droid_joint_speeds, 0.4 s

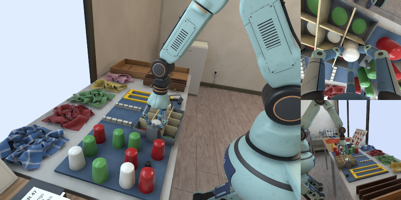R joints 9 20 124 3 27 -92, 372 -61 885, 0 0 -100, 17 98 0, 39, tips 0 -27 146, 24 14 146, -24 14 146. Torso joints 271. Base. Camera 265 562 1331, 20 -86 -47, -96 -26 8

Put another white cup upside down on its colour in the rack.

[0.00, 0.02, 0.00, 0.00, -0.02, 0.00, 0.69, 0.000, -0.025, 0.006, 0.034, 0.017, 0.009, -0.032, 0.018, 0.009, 0.000, 0.000, 0.000, 0.000]
